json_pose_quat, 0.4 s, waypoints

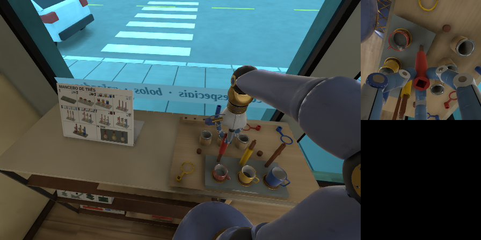R 405 28 231, 1 -2 -100, 99 -11 1, 19, tips 0 -17 146, 15 9 146, -16 9 146. Base. Camera 20 161 699, 69 9 -72, 12 -99 0
{"arm": {"position": [0.405, 0.028, 0.231], "rotation": [0.011, 0.746, 0.666, -0.001], "gripper": 0.019, "thumb": [0.000, -0.017, 0.146], "index": [0.015, 0.009, 0.146], "middle": [-0.016, 0.009, 0.146]}, "base": [0.000, 0.000, 0.000]}

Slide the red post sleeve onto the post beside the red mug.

{"arm": {"position": [0.406, 0.028, 0.161], "rotation": [0.013, 0.746, 0.666, 0.002], "gripper": 0.005, "thumb": [0.000, -0.007, 0.141], "index": [0.001, 0.002, 0.139], "middle": [-0.002, 0.000, 0.138]}}
